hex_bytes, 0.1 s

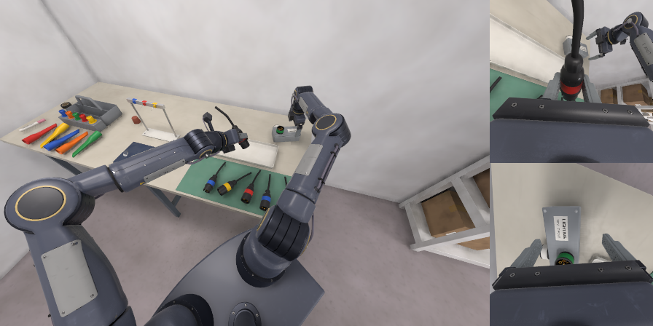R 281 618 735, 7 99 16, 14 15 -98, 110. L -19 463 485, 52 52 67, 80 -58 -17, 36. Camera 1530, 0 79 61, 100 0 0

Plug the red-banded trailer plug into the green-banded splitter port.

8457CD81980E8218310007FE80980A8007FD844C23
